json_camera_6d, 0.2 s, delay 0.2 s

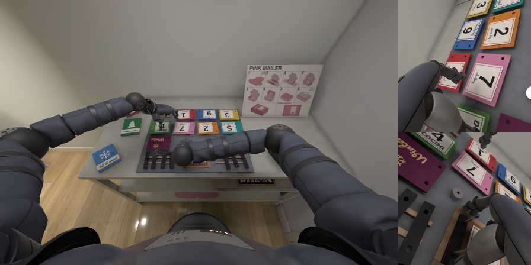R -69 110 654, -1 61 79, 0 -79 61, 96, tips 15 -9 124, 24 102 125, 6 102 125, -10 40 66, -22 40 59. L -159 -51 706, 1 60 80, -71 57 -42, 94, tips 15 8 124, 23 -99 126, 6 -102 125, -10 -40 66, -21 -39 60. Base. Head 0 52. Camera 616, 0 -61 -79
{"right": {"position": [-0.069, 0.110, 0.654], "rotation": [-1.000, -0.006, -0.002, 0.004, -0.794, 0.608], "gripper": 0.096, "thumb": [0.015, -0.009, 0.124], "index": [0.024, 0.102, 0.125], "middle": [0.006, 0.102, 0.125], "ring": [-0.010, 0.040, 0.066], "little": [-0.022, 0.040, 0.059]}, "left": {"position": [-0.159, -0.051, 0.706], "rotation": [0.707, 0.560, -0.431, -0.707, 0.566, -0.424], "gripper": 0.094, "thumb": [0.015, 0.008, 0.124], "index": [0.023, -0.099, 0.126], "middle": [0.006, -0.102, 0.125], "ring": [-0.010, -0.040, 0.066], "little": [-0.021, -0.039, 0.060]}, "base": [0.000, 0.000, 0.000], "head": [-0.001, 0.909]}

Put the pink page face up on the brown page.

{"right": {"position": [-0.031, 0.048, 0.641], "rotation": [-0.991, 0.103, -0.085, -0.134, -0.787, 0.602], "gripper": 0.096, "thumb": [0.015, -0.008, 0.124], "index": [0.024, 0.102, 0.125], "middle": [0.006, 0.102, 0.125], "ring": [-0.010, 0.040, 0.066], "little": [-0.021, 0.040, 0.059]}, "left": {"position": [-0.159, -0.051, 0.706], "rotation": [0.707, 0.560, -0.431, -0.707, 0.566, -0.424], "gripper": 0.094, "thumb": [0.015, 0.008, 0.124], "index": [0.024, -0.102, 0.125], "middle": [0.006, -0.102, 0.125], "ring": [-0.010, -0.040, 0.066], "little": [-0.021, -0.039, 0.060]}, "base": [0.000, 0.000, 0.000], "head": [-0.001, 0.907]}
